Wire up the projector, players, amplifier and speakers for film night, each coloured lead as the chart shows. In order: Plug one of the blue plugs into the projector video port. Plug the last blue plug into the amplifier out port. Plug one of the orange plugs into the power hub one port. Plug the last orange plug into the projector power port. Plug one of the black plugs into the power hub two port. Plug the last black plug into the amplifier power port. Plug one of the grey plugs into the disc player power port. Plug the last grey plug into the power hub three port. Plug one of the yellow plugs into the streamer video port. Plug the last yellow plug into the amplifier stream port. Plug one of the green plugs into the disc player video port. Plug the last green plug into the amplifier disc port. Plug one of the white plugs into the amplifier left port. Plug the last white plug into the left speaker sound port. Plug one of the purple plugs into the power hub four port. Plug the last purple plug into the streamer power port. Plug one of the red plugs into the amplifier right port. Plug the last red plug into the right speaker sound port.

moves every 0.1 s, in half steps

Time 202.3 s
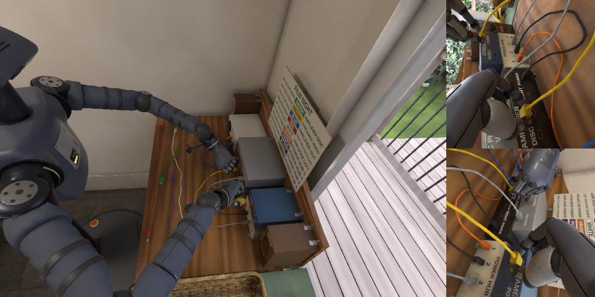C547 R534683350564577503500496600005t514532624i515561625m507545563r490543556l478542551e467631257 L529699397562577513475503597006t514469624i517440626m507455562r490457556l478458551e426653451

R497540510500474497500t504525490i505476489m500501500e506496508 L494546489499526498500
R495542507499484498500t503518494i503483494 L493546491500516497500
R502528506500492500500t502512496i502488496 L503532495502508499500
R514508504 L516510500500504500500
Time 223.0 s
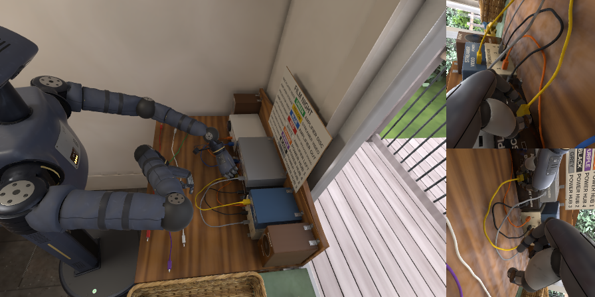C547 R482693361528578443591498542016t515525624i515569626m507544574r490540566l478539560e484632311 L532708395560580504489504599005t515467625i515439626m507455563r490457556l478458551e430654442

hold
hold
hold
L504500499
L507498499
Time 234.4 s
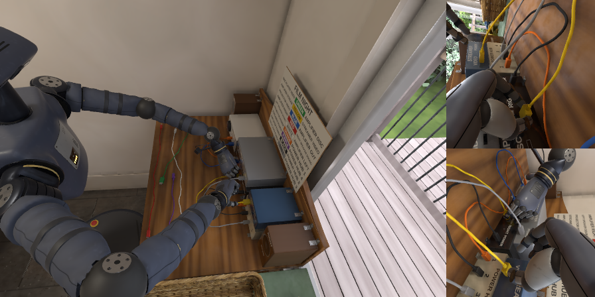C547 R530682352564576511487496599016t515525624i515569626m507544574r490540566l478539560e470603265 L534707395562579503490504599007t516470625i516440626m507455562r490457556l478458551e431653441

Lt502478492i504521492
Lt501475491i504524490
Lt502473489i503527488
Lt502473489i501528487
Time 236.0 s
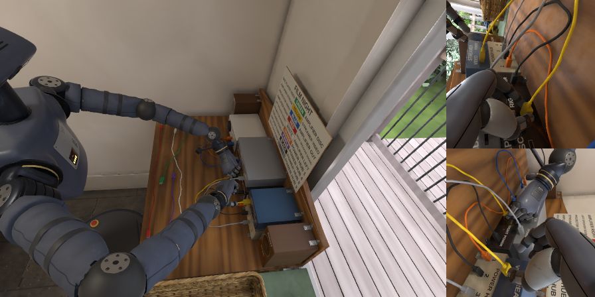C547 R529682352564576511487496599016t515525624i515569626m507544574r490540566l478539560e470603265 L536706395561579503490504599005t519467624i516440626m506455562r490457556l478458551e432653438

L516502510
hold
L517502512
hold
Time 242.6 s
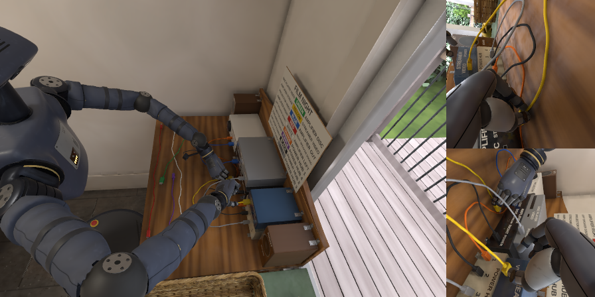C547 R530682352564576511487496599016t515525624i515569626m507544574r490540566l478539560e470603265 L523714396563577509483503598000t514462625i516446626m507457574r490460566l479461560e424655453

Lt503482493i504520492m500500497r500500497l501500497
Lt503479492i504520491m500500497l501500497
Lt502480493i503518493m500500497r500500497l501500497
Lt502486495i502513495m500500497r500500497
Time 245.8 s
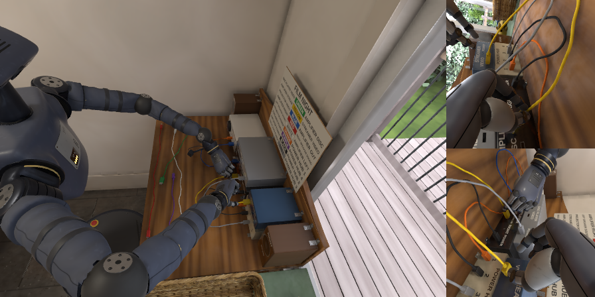C547 R530682352564576511487496599016t515525624i515569626m507544574r490540566l478539560e470603265 L529706395564577501483513598000t514461625i516446626m507456565r490458558l478459553e425656450

hold
hold
L503500500
L506500501
L508500501
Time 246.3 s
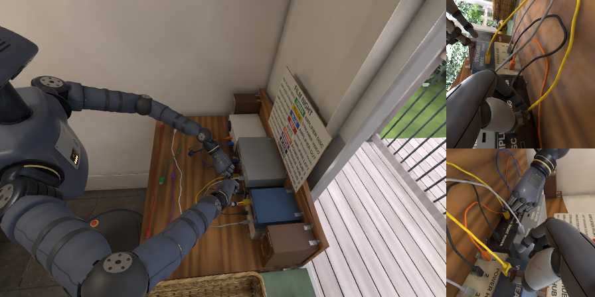C547 R530682352564576511487496599016t515525624i515569626m507544574r490540566l478539560e470603265 L529707395564577502483512598000t514461625i516446626m507456565r490458558l478459553e426656450

L510500503
L508498504
hold
Lm500500501
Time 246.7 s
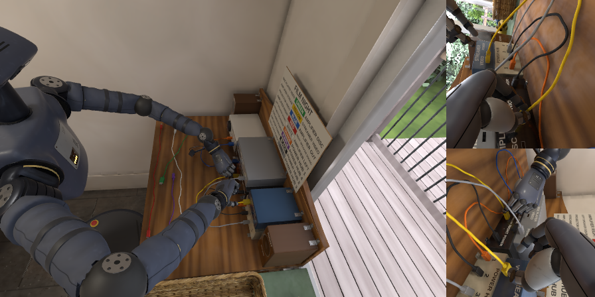C547 R530682352564576511487496599016t515525624i515569626m507544574r490540566l478539560e470603265 L530706395564577501483513598000t514461625i517447626m507456565r490458558l478459553e426656449

Ll501501501
Lm500500502r500501501
L510500503r500501502
L514500504m500500502l500500501
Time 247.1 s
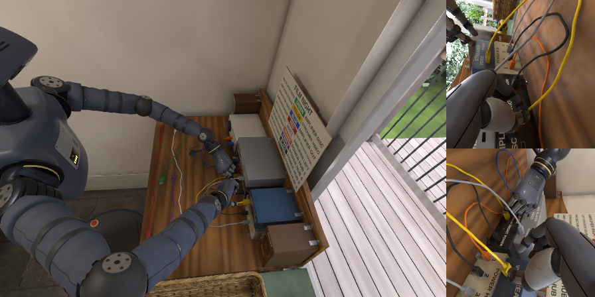C547 R530682352564576511487496599016t515525624i515569626m507544574r490540566l478539560e470603265 L530707395563577501483513598000t515461625i517447626m507456567r490459560l479460554e426656448

L516500508
L517500509i501510497
L517500509
hold
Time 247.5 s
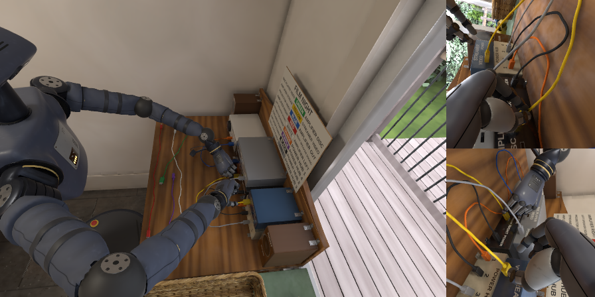C547 R529682352564576511487496599016t515525624i515569626m507544574r490540566l478539560e470603265 L531707395563578501483512598000t515462625i517448626m507456568r490459560l478459555e427657447

hold
hold
L519496511
L523494513
L527494514
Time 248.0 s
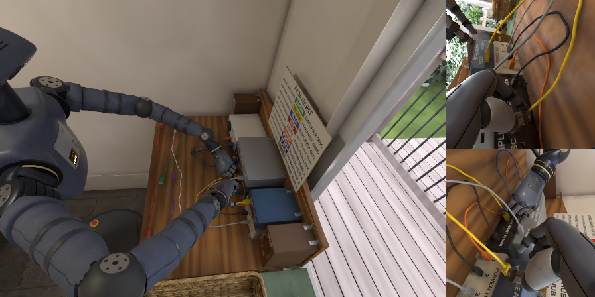C547 R529682352564576511487496599016t515525624i515569626m507544574r490540566l478539560e470603265 L531707395562578500484513598000t516462625i517448626m507456568r490459560l478459555e427657446

L531494516
hold
hold
L513504510m500500501r500500501l501501501
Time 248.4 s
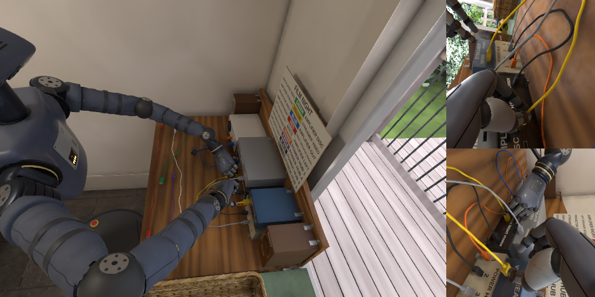C547 R529682352564576512487496599016t515525624i515569626m507544574r490540566l478539560e470603265 L532706395563578500484513598000t515462625i517449626m507456568r490459560l478460555e428656445

L505504506t500494498i500503499m500500502r500500502l501500501
L505506506t500505499i499492500m500501504l500500502
L505502506t500512499i498482501m500500505r500500503l500500503e502492503
R497498500 L502490506t500513499i498481499r500500502l500500502
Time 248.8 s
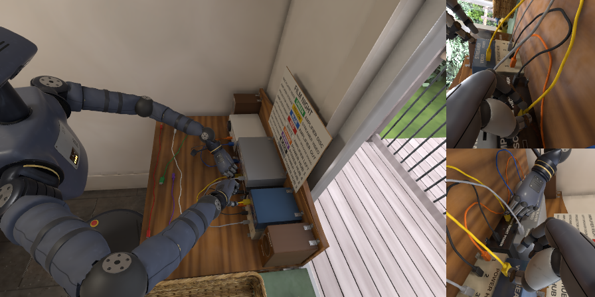C547 R530682352564576511487496599016t515525624i515569626m507544574r490540566l478539560e470603265 L532706396563577501483512598005t515469624i517441625m507456573r490459563l478460558e427656447

R491496502 L498472504t500509500i498484499r500500502l500500502
R479490506498512501500e491544469 L491450505i499494499r500500502
R471484508498526501500 L484430512i499500500
R468484505500534500500 L481428518i500502501r500501501l501501501
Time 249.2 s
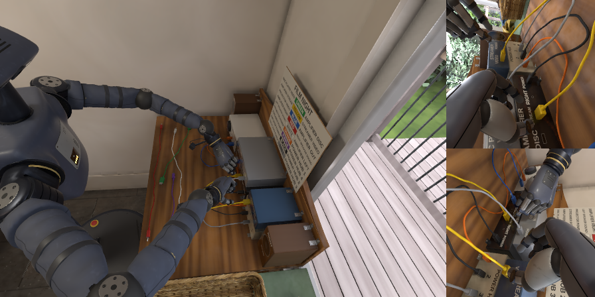C547 R525680353564577503499497600016t515525624i515569626m507544574r490540566l478539560e469610260 L530694398564577502483512598017t515475624i515430625m507456574r490459565l478460559e426650453

R467484511502536499500 L483436524t500499500
R465488517500538500500 L488444533i500502500
R463492521500538500500 L490446539e488468533
R461494521500536500500 L490452542
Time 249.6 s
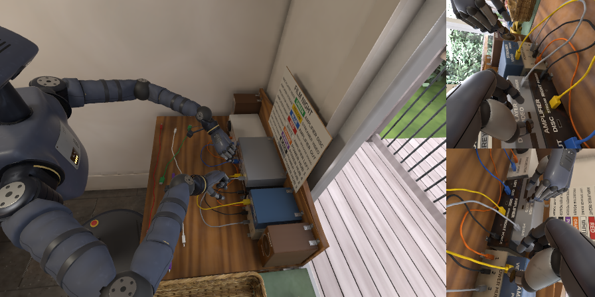C547 R518678355562577486526496596016t515525624i515569626m507544574r490540566l478539560e471617262 L527682405564577502483512598016t515474624i515431625m507456574r490460566l479461560e424643461

R458496521500536500500 L489456544
R456498522500538500500 L492460547
R456502525500538500500 L493466552
R457502526498538501500 L494472556501498502500
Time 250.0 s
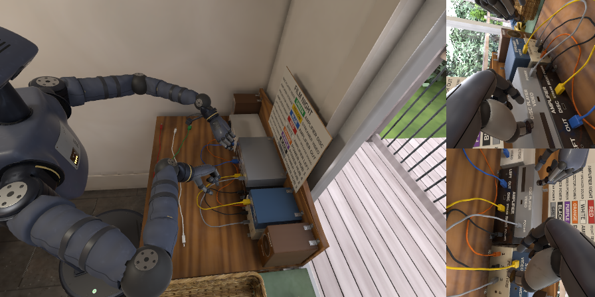C547 R508678360556577470552496586016t515525624i515569626m507544574r490540566l478539560e477619274 L525674415564577502483512598016t515474624i515432625m507456574r490460566l479461560e420640466

R458504528498538501500e532500592 L495474558503496500500
R458506528497538500500e528502596 L495478558503492500500
R456508528499538498500e520502599 L496484559503492500500e483484521
R458510528500538500500e515510596 L496490559502492503500
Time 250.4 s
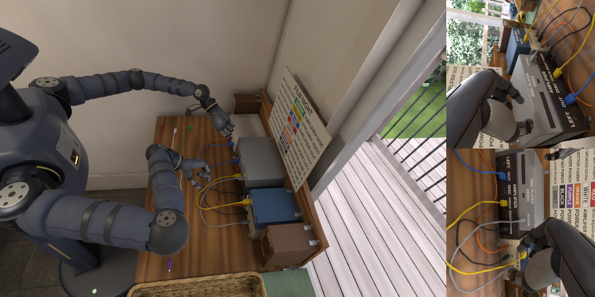C547 R498679365546577456573496568016t515525624i515569626m507544574r490540566l478539560e483620294 L524670428563577506477510597016t515474624i515432625m507456574r490460566l479461560e416637471

R462508530500538500500e509510592 L499488562503490500500
R461516528498536501500e504514592 L496500559503490500500
R464516529498536501500e498506591 L497502561503492500500
R468518528500538500500e494500586 L499506560502492503500
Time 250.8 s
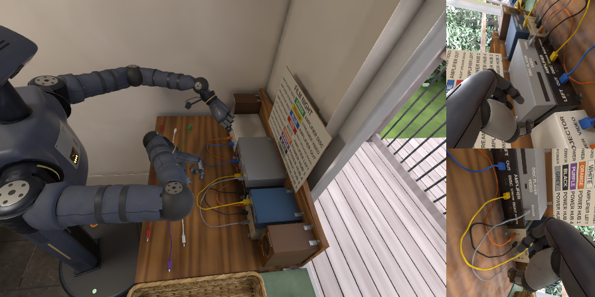C547 R490682371531577445589497545016t515525624i515569626m507544574r490540566l478539560e484622313 L524670441562577512471508595016t515474624i515432625m507456574r490460566l479461560e412635474

R471520528500538500500e491500581 L500510558504492502500
R476520527500536500500e487504574 L501512556503490500500
R479522525500536500500e484500569 L500518551503490500500
R483524524500538500500e483494565 L500522548503492500500
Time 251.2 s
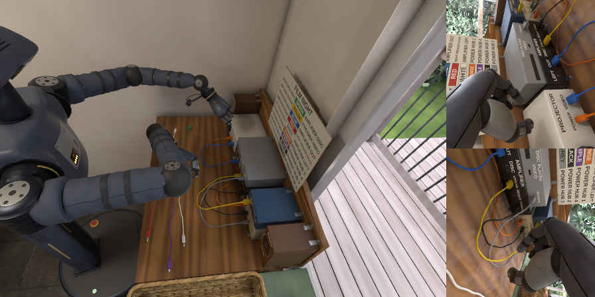C547 R484687376515577438598496519016t515525624i515569626m507544574r490540566l478539560e481622329 L524673453560578518465506593016t515474624i515432625m507456574r490460566l479461560e410636476

R487524523500538500500e482496561 L500526546503492500500
R492528522501536502500e481506553 L501532543503492500500
R497530518501536502500e482510542 L501536537504490502500
R502532516501536502500e483520536 L501538530504490502500
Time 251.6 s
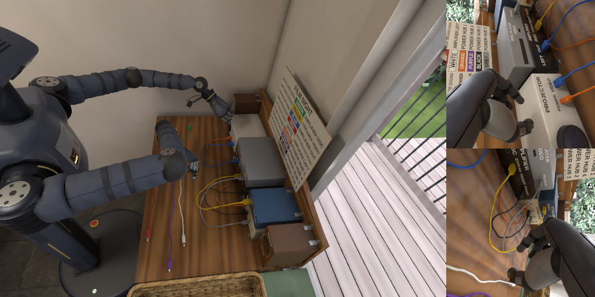C547 R482693381497577437600497491016t515525624i515569626m507544574r490540566l478539560e477623341 L524680463558578523458504591016t515474624i515432625m507456574r490460566l479461560e410638476

R508532514500536500500e484526531 L500542526503492500500
R516536513500528500500 L501548520501494502500
R520536509500520500500 L501550514501496502500
R519530505500510500500e494534505 L501542507
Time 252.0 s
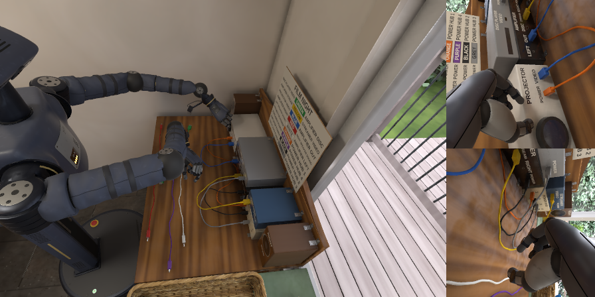C547 R485700383484577438596497472016t515525624i515569626m507544574r490540566l478539560e474629347 L524691467557578526455502589016t515474624i515432625m507456574r490460566l479461560e410642474

R515522503 L500530503
L500516500
R502502499 L499504498500498500500
hold
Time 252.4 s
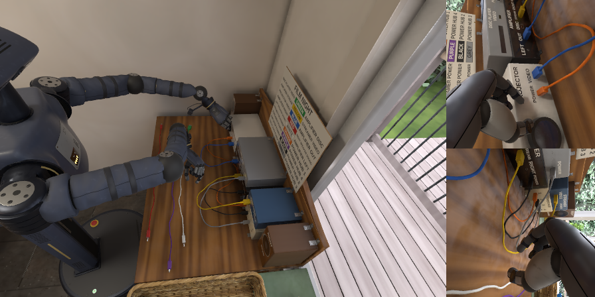C547 R487703384484577439596497472016t515525624i515569626m507544574r490540566l478539560e473633347 L524694467557578527454503589016t515474624i515432625m507456574r490460566l479461560e410645474

hold
hold
hold
R500500500
L502498499
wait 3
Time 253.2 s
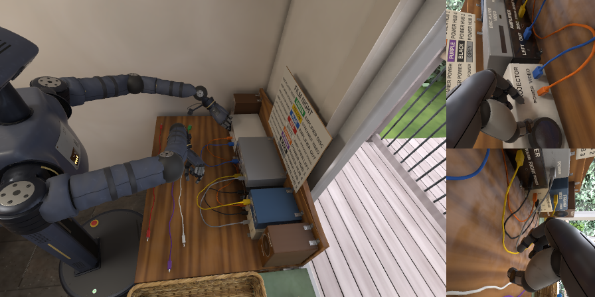C547 R487703384485577439596497472016t515525624i515569626m507544574r490540566l478539560e473633347 L524693467557578527454502589016t515474624i515432625m507456574r490460566l479461560e410645474

B496500503
B484500513
B468499525
R490494500 L488492502 B455499535
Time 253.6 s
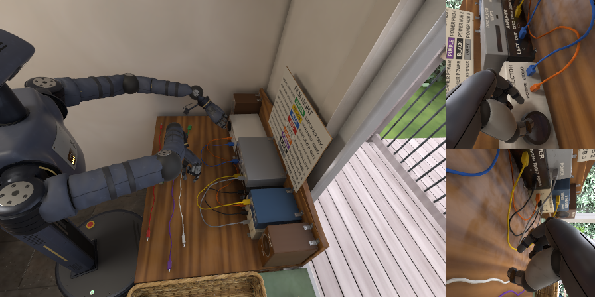C547 R481704386486577438597498476016t515525624i515569626m507544574r490540566l478539560e467633349 L515695471554579529451502587016t515474624i515432625m507456574r490460566l479461560e399645473

B448498539
R485492494502500499500 L482488494 B447498541
B453499536
B465499526
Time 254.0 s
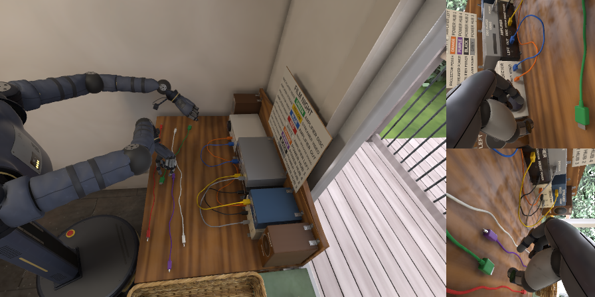C547 R452701390495578437599497488016t515525624i515569626m507544574r490540566l478539560e447633352 L476691478552577536441503580016t515474624i515432625m507456574r490460566l479461560e364645467

L518516501 B481500514
R515510503 L517514505
R506504501
hold
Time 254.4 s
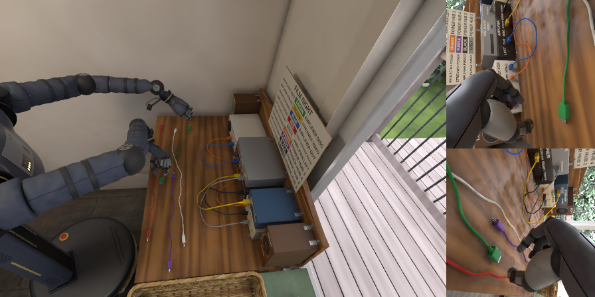C547 R450703390495577437599498490016t515525624i515569626m507544574r490540566l478539560e443633351 L472694479551578536439503579016t515474624i515432625m507456574r490460566l479461560e358645465

hold
hold
hold
hold
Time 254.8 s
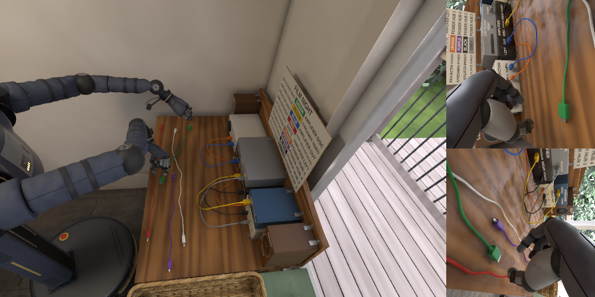C547 R449703390496578437599497490016t515525624i515569626m507544574r490540566l478539560e443633352 L471693479551578537439502579016t515474624i515432625m507456574r490460566l479461560e358645465

hold
hold
R500510500500496500500
R504524502500494500500e497522500
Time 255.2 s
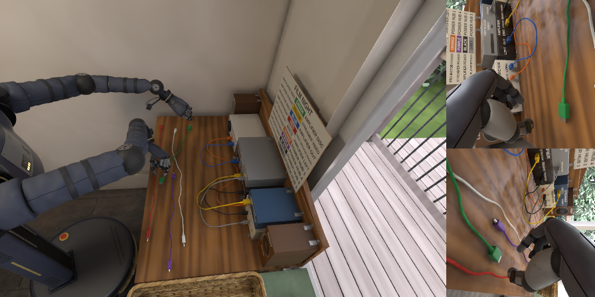C547 R449703391496578437600498491016t515525624i515569626m507544574r490540566l478539560e443633352 L471693479551578537439502579016t515474624i515432625m507456574r490460566l479461560e358645465

R505534503500494500500e496536495
R505538503502494499500e495544494
R504536502e495542491
R503530500e494540492
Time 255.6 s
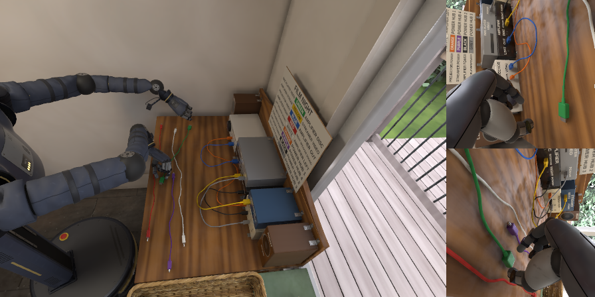C547 R451711391499578437600497495016t515525624i515569626m507544574r490540566l478539560e442642351 L471693479551578537439502579016t515474624i515432625m507456574r490460566l479461560e358645465

R500522500e495530494
R500514500e496520495
hold
hold
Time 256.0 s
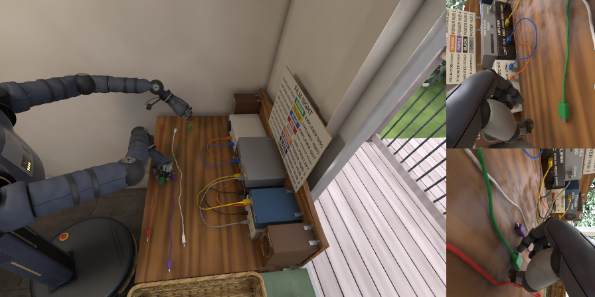C547 R451714391499578437600497495016t514525624i515569626m507544574r490540566l478539560e441646350 L471693479551578537439502579016t515474624i515432625m507456574r490460566l479461560e358645465

hold
R502502496t502503501i500495500
Rt502504500
Rt502505500i500494500
Rt502506500i501494500
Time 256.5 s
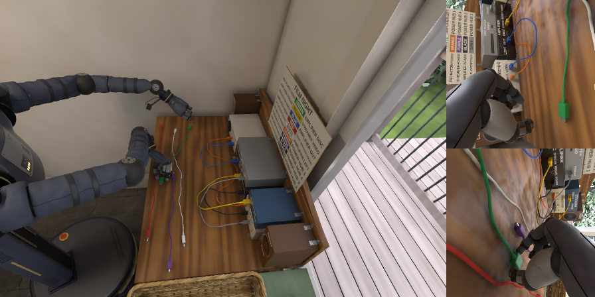C547 R451714391499578437600497495012t513527624i515564626m507544574r490540566l478539560e441646350 L471693479551578537439502579016t515474624i515432625m507456574r490460566l479461560e358645465

Ri501494500
Rt502505500i501493500
Rt501503499i500496499
R499504498t502512496i502487495m500500499r500500499l501500498
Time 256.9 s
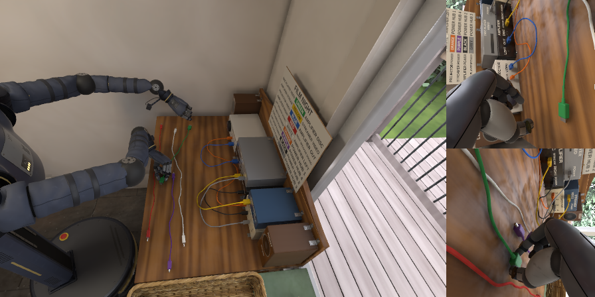C547 R451714391499578437600497495008t514529625i515561627m507544574r490540566l478539560e441646350 L471693479551578537439502579016t515474624i515432625m507456574r490460566l479461560e358645465

R499502498t503522492i504478490m500500497r500500497
R499492498500498503500t504528489i505473487l501500497 L500500500500496500500
R497482500500494503500i505474488m500500497r500500497 L502500499500492500500
R497470500500488500500t503520494i503481493m500500497r500500497l501500497 L502498499500482500500
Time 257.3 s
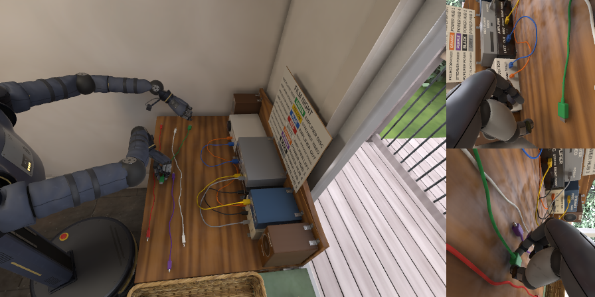C547 R451712391499578437600498497005t513531624i516559625m507544571r490540563l479539557e442645349 L471693479550578538437502577016t515474624i515432625m507456574r490460566l479461560e357644465

R497466500502482499500t503512497i501488496m500500497r500500497e517468492 L500498497500472500500
R498468501500478500500m500500497r500500497l500500498e515458496 L500498497500466500500
R497472502500476500500m500500497r500500497l500500498e513454497 L503500498500466500500
R497480502500474500500t502514496m500500497l500500498e512462496 L503502498500464500500
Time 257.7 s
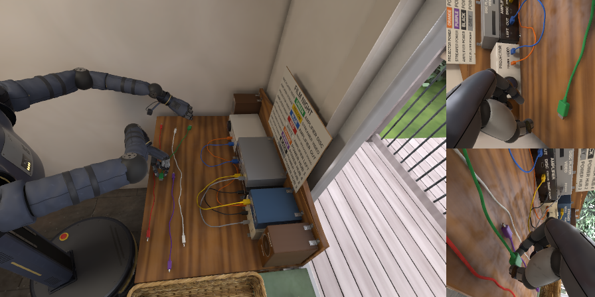C547 R451706391510578438599497512007t514530624i516560625m507544567r490540559l479539554e445637348 L471693479540578549421502561016t515474624i515432625m507456574r490460566l479461560e357639467

R500484503500476500500 L505506496500464500500
R500488503500476500500m500500497r500501498l500501498 L506506498500464497500
R497494502498476501500 L504510499500464500500
R497496502500476500500 L504514499500464500500
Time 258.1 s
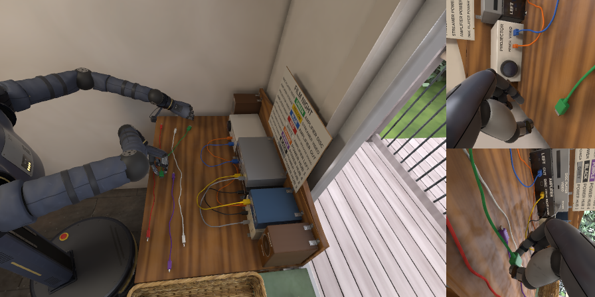C547 R451703392521578441595498530007t514530624i516560626m507544564r491541557l479540552e447633346 L471695479526578557408502539016t515474624i515432625m507456574r490460566l479461560e360639465

R498498501500476500500t501513496m500501499r499502499l500501499 L503520500502464499500
R498500501500478500500 L503524500502466499500
R497500500500482500500 L504522499502472499500
R498500501500488500500 L502522499500482500500
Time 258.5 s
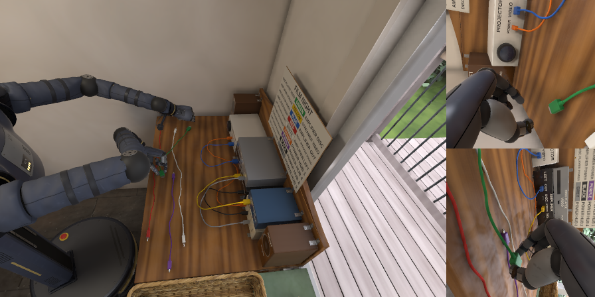C547 R451703393530578445589497545007t514530624i516560626m507545563r490542556l478541551e449631344 L472700479511578562401502515016t515474624i515432625m507456574r490460566l479461560e365645461

R500500500500494500500 L500520500
L498512501500498500500
hold
hold
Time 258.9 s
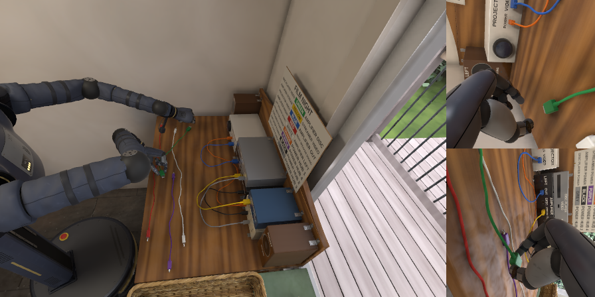C547 R451703393532578446588497548007t514530624i516560625m507545563r490542556l478541551e449630344 L472702479509578562401502512016t515474624i515432625m507456574r490460566l479461560e366646460

L499504498500508500500t500501500e497494505
L498508497500516500500
L496514498500522500500
L493522495500526500500
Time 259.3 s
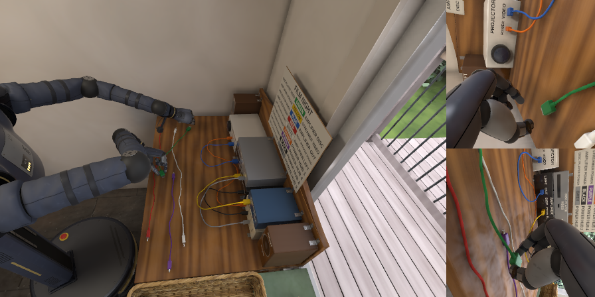C547 R451703393532578446588497548007t514530624i516560625m507545563r490542556l478541551e449630343 L471704479515578561402502522016t515475624i515432625m507456574r490460566l479461560e364646461

L494530492500528500500
L494534492500526500500
L496534495500518500500
L499532496
